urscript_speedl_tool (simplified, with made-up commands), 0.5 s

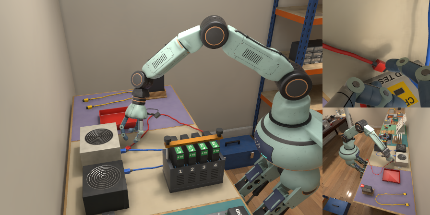R -135 714 996, -19 91 -38, -40 -42 -81, 36, tips 0 29 102, 21 12 146, -22 12 147. Base. Camera 757, -1 49 87, 100 2 0

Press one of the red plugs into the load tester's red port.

speedl(in_tool([-0.007, -0.013, 0.055, 0.00, -0.12, 0.22]), a=5)
rq_move(190)
set_thumb([0.000, 0.000, 0.000])
set_index([0.000, 0.000, 0.000])
set_middle([0.000, 0.000, 0.000])
set_base([0.000, 0.000, 0.000])
